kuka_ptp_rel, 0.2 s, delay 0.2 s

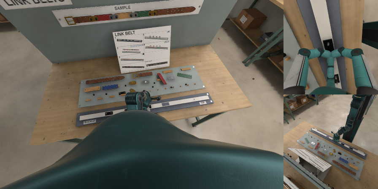R joints 1 -6 131 -29 -95 -154, 348 -71 20, -10 -10 -99, -77 63 1, 0, tips 0 -8 136, 8 5 136, -7 4 136. Torso joints 695. Base. Head -8 62. Camera 93 -10 713, 46 -7 -89, -15 -99 0

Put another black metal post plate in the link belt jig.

PTP_REL {A1 1.26, A2 -1.07, A3 1.03, A4 2.24, A5 1.60, A6 0.80}
GRIP(0.0)
